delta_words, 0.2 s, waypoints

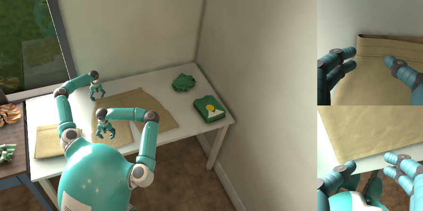R -287 1485 995, 1 100 0, 98 -1 17, 41, tips 0 -30 145, 12 29 147, -12 29 147. L -414 1554 1398, -1 100 0, 92 1 39, 42, tips 0 30 145, 12 -29 147, -12 -29 147. Base. Camera 1608, 3 76 65, 100 -4 0

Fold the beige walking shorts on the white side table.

R left 18 down 17 near 7 ccw 4 close 1t500500500i500500500m500500500 L right 0t500500500i500500499m500500499 B500500500
